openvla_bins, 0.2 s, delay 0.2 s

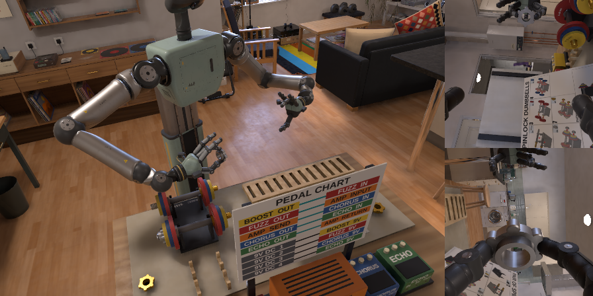R -15 26 1140, 85 -39 35, -12 -79 -60, 39, tips 0 -33 145, 23 77 145, 0 24 146, -23 79 145. L 263 -135 1324, -61 47 -64, 7 83 55, 100, tips 0 60 145, 23 -102 129, 0 -58 146, -23 -102 129. Base. Camera 980, -8 -81 -59

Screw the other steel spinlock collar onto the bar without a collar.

125 129 127 128 128 127 50 128 128 128 128 128 128 128 128 128 128 128 128 125 128 127 128 128 127 203 128 128 128 128 128 128 128 128 128 128 128 128 126 100 111
